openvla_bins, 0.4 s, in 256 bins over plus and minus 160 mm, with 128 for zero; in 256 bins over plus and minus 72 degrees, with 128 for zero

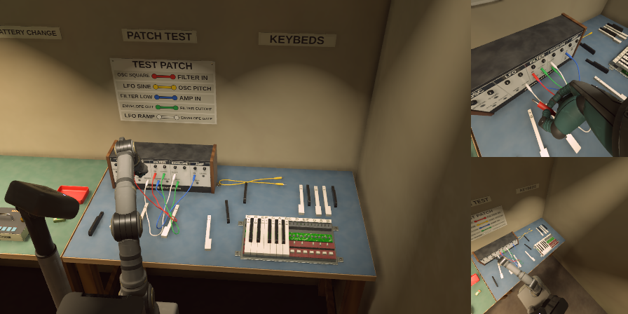R -403 71 1722, -56 46 69, 83 22 52, 0, tips 16 30 90, 16 45 91, 6 38 52. Base. Camera 1244, 0 -81 -58

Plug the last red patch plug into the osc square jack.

91 165 193 139 159 138 0 126 120 136 126 135 137 128 128 128 128 128 128
